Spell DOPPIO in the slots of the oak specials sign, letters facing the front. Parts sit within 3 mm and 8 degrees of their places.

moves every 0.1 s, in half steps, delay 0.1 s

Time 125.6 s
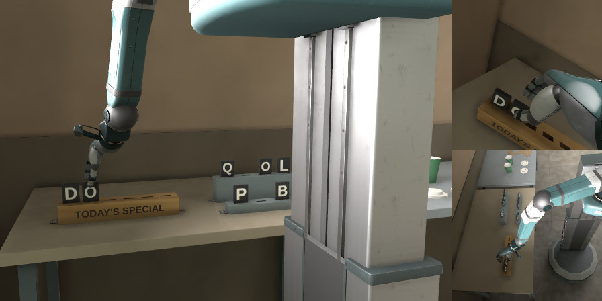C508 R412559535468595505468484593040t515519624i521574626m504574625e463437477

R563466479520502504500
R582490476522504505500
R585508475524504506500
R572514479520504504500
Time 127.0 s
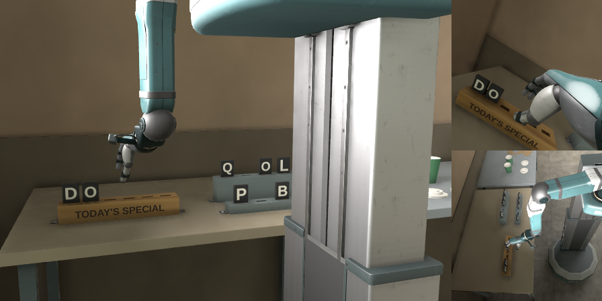C508 R435555529464589528472461588042t514518625i522575626m504575625e471432482

B462500500
B452500500
R500500500 B444500500
B437500500
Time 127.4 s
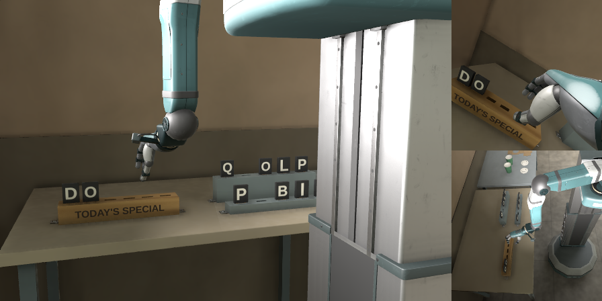C508 R449555534464589528472461588042t514518625i522575626m504575625e485432486

B433500500
B432500500
B432500500
B434500500
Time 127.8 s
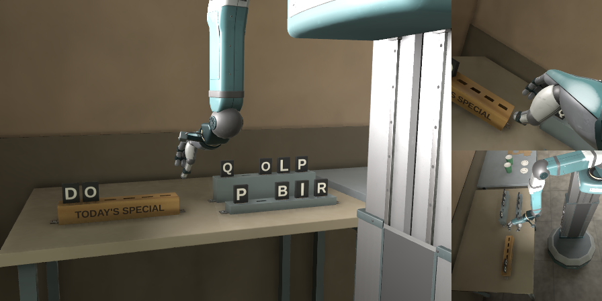C508 R476555542464589528472461588042t514518625i522575626m504575625e511432494

B438500500
B444500500
B452500500
B462500500
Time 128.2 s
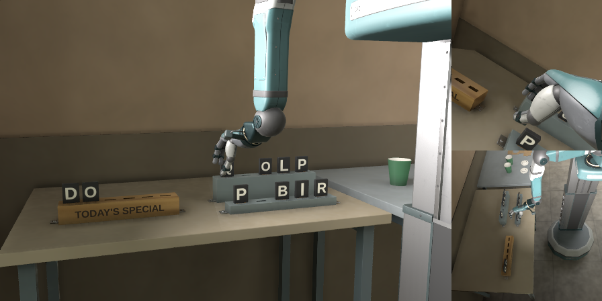C508 R501555550464589528472461588042t514518625i522575626m504575625e536432502

B473500500
B484500500
hold
hold
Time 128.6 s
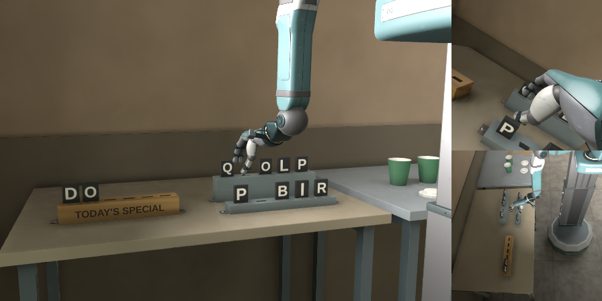C508 R513555554464589528472461588042t514518625i522575626m504575625e548432506

hold
hold
hold
R500520500t501506500i500494500m500496500
